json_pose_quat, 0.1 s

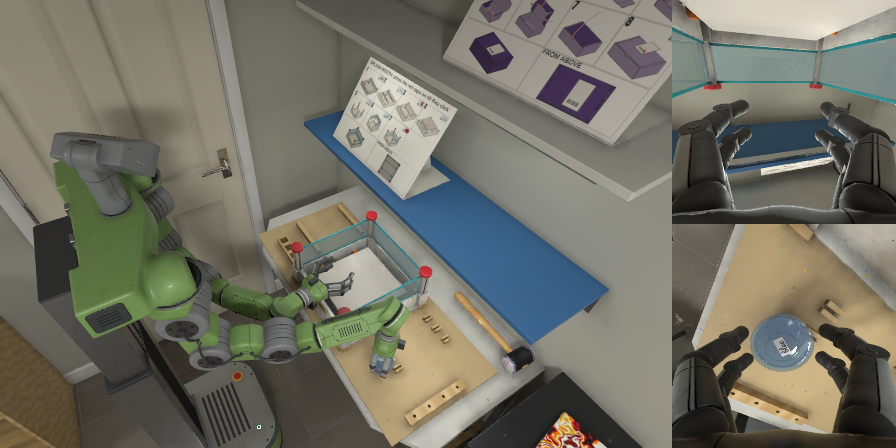R 545 -375 73, 0 1 -100, 81 59 0, 78, tips 18 -47 147, 18 47 147, -18 47 147, -18 -47 146. L 557 -90 189, 97 24 -8, -24 97 -1, 79, tips 19 48 147, 18 -47 147, -18 -48 146, -18 48 147. Base. Camera 117 -812 1240, 36 61 -70, 86 -51 0
{"right": {"position": [0.545, -0.375, 0.073], "rotation": [0.002, -0.454, -0.891, -0.003], "gripper": 0.078, "thumb": [0.018, -0.047, 0.147], "index": [0.018, 0.047, 0.147], "middle": [-0.018, 0.047, 0.147], "ring": [-0.018, -0.047, 0.146]}, "left": {"position": [0.557, -0.090, 0.189], "rotation": [0.675, -0.090, 0.728, 0.078], "gripper": 0.079, "thumb": [0.019, 0.048, 0.147], "index": [0.018, -0.047, 0.147], "middle": [-0.018, -0.048, 0.146], "ring": [-0.018, 0.048, 0.147]}, "base": [0.000, 0.000, 0.000]}

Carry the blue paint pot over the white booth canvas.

{"right": {"position": [0.544, -0.375, 0.073], "gripper": 0.077, "thumb": [0.018, -0.045, 0.147], "index": [0.018, 0.046, 0.147], "middle": [-0.018, 0.045, 0.147], "ring": [-0.018, -0.045, 0.146]}, "left": {"gripper": 0.080, "index": [0.018, -0.048, 0.147]}}
